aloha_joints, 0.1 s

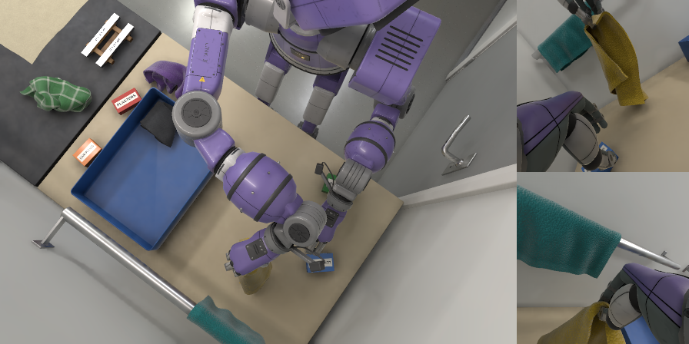R joints 113 -12 -91 66 47 -106 114, 567 111 289, 24 -4 -97, 73 -65 21, 0, tips 12 45 122, 19 58 126, 3 58 126, -12 51 122. L joints 4 14 5 132 12 -58 6, 433 229 98, 38 -1 -93, -93 3 -38, 39, tips 15 -20 125, 21 -74 125, 4 -74 125, -13 -75 122. Torso joints 482. Base. Camera 498 108 1302, -13 -7 -99, -44 90 0
[0.075, 0.253, 0.084, 2.312, 0.203, -1.016, 0.096, 0.41, 0.015, -0.020, 0.125, 0.021, -0.074, 0.125, 0.004, -0.074, 0.125, -0.013, -0.075, 0.122, 1.978, -0.208, -1.589, 1.150, 0.817, -1.854, 1.996, 0.00, 0.012, 0.045, 0.122, 0.019, 0.058, 0.126, 0.003, 0.058, 0.126, -0.012, 0.051, 0.122, 0.482, 0.000, 0.000, 0.000]

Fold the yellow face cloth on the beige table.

[0.075, 0.254, 0.084, 2.312, 0.204, -1.017, 0.097, 0.41, 0.015, -0.019, 0.125, 0.021, -0.074, 0.125, 0.004, -0.074, 0.125, -0.012, -0.074, 0.121, 1.933, -0.141, -1.601, 1.241, 0.804, -1.859, 2.027, 0.00, 0.019, 0.067, 0.111, 0.020, 0.039, 0.118, 0.004, 0.048, 0.121, -0.012, 0.051, 0.122, 0.482, 0.000, 0.000, 0.000]
